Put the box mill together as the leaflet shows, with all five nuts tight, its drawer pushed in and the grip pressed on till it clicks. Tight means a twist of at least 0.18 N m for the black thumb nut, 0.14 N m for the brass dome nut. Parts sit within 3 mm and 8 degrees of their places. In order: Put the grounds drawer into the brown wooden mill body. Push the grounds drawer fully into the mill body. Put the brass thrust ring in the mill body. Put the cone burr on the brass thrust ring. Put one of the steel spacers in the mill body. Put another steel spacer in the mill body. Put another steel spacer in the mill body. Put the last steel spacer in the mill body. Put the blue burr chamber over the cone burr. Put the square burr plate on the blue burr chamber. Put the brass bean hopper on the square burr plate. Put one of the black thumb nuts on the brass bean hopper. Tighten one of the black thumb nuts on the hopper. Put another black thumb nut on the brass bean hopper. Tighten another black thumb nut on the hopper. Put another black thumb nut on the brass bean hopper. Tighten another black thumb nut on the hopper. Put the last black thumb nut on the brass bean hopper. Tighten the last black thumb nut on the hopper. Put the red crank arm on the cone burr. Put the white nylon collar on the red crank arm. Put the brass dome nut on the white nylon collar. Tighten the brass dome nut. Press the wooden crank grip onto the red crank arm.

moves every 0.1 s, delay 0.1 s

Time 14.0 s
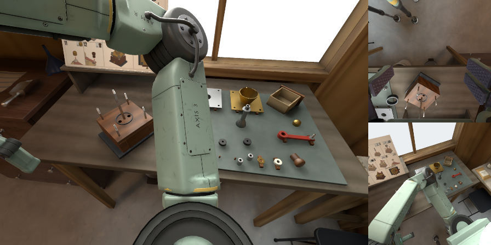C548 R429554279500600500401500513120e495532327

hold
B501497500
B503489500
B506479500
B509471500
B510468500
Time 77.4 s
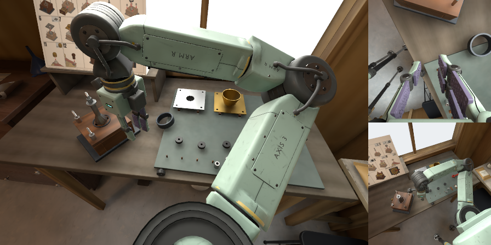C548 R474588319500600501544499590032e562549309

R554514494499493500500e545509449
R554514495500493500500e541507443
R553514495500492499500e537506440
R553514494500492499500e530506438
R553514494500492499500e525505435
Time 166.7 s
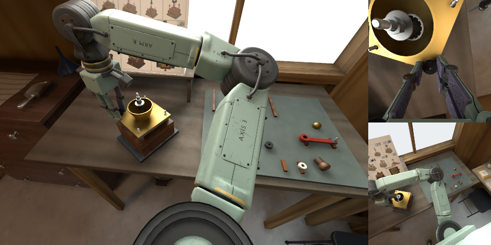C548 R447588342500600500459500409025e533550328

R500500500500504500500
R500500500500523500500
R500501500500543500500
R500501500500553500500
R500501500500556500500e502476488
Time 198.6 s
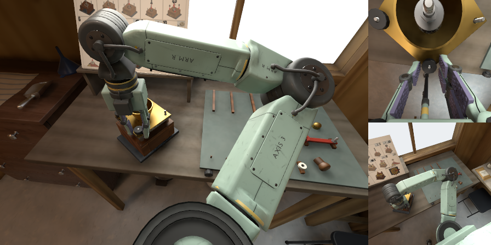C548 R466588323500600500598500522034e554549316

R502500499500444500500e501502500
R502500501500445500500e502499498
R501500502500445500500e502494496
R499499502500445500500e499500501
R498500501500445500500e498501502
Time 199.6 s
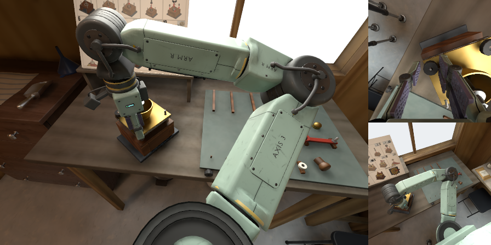C548 R466588323500600500439500579034e553549317

R501500499500445500500e502498498
R501500500500446500500e501500499
R501500502500446500500e501502500
R501500503500445500500e500499499
R500499503500445500500e501500500
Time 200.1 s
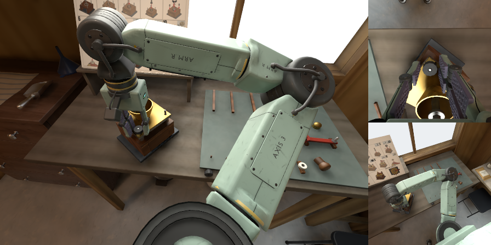C548 R466588324500600500400500492034e554549316

R500500502500446500500e499501501
R500500501500446500500e500498499
R500500500500446500500e498504503
R499500500500448500466
R499500500500466500500
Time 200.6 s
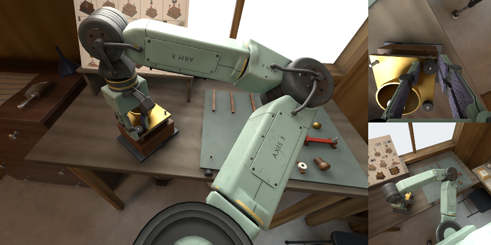C548 R466588324500600500451500413033e553552318

R500500500500487500500
hold
hold
hold
R500500500500504500500
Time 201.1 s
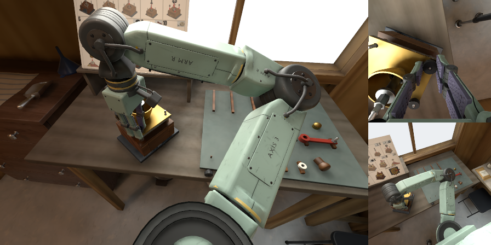C548 R466588324500600500461500408024e552554319

R500500500500523500500e503485492
R500500500500543500500
R501500500500554500500
R501500500500556500500
R501500500500557500500e502480487
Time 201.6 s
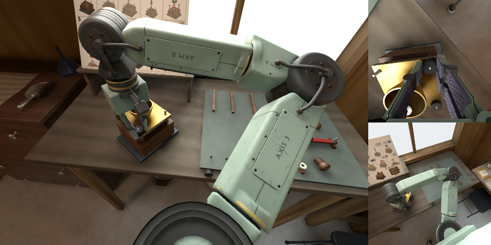C548 R466588324500600500410500456024e555543313

R500500500500555500500e500488493
R500500501499555500500e500495497
R500500501499555500500e499501501
R500500501500556500500e500504502
R500500500500556499500e500498499
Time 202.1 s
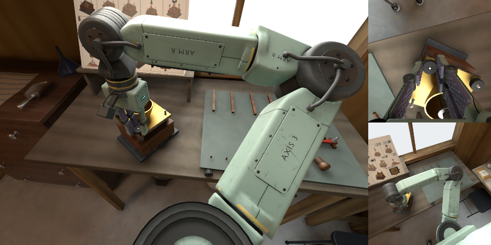C548 R466588324500600500415500553024e555541311

R500500500500556499500e500497499
R500500500500557499500e500500501
R501500501500556499500e500501501
R501500501500556500500e500500500
R500500501500556500500e500503502
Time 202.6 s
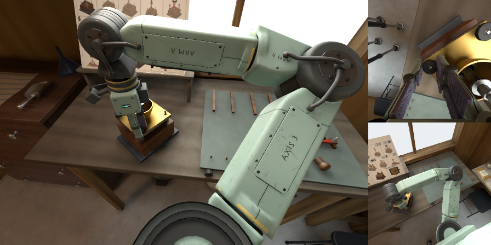C548 R466588324500600500500500600024e555540311

R500500501500556500500e499498499
R500500501500556499500e499496498
R501500500500557499500e500500500
R501500501500557500500e500503502
R501500500500556500500e500501501
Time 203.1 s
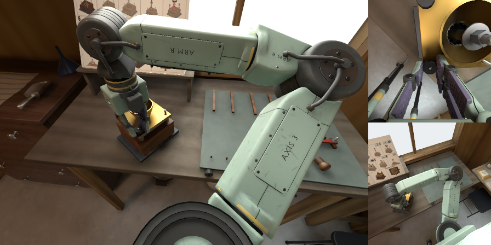C548 R466588324500600500585500552024e555540311

R501500500500555500500e500500500
R501500500500556500500e500499499
R501500500500557500500e500499499
R501500500500556500500e500499499
R501500500499556500500e500502501
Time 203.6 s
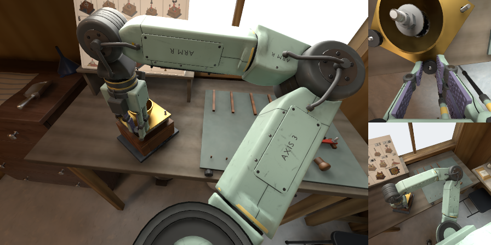C548 R466588324500600500590500456024e555540311

R501500500499557500500e500494496
R501500500500555500500e500494496
R501500500500553499510e500490494
R500500500500533500500
R500500500500513500500
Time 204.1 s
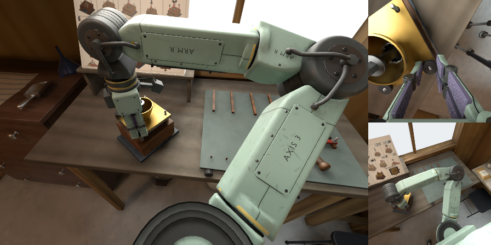C548 R466588324500600500522500402028e555537309

hold
hold
hold
R500500500500477500500
R500500500500455500500e498526517
R500500500500444500500
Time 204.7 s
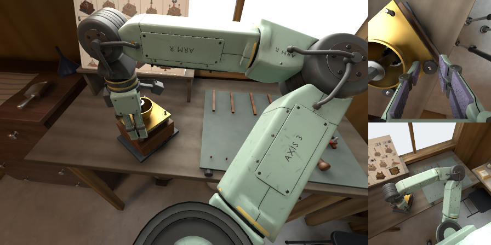C548 R466588324500600500540500408034e555541312

R500501499500444500500
R500500499500444500500e497517510
R500500498500443500500e498504503
R500500498500444500500e500502501
R501500496501443500500e502500499
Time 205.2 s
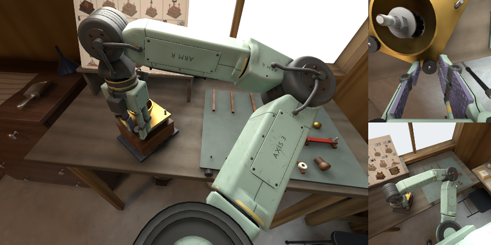C548 R466588324500600500599500486034e553549316

R502500497500444500500e502498498
R502500499500444500500e502498498
R501501501500444500500e501500499
R501500502500445500500e500501500
R500499502500444500500e499501501
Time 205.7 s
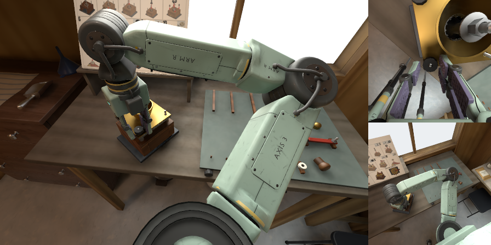C548 R467588323500600500564500577034e554549316

R499500501500444500500e499500501
R498501501500444500500e498499501
R497500500500443500500e498499501
R497500499500444500500e498499501
R499500499500445500500e499500501
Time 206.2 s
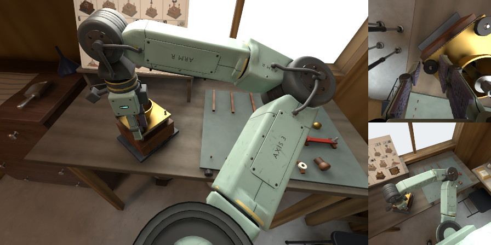C548 R466588323500600500460500592034e553548316

R500500499500444500500e501500500
R501500500500445500500e501500499
R501500500500443500500e501500499
R501500501500443500500e501502500
R501500503500444500500e501501500
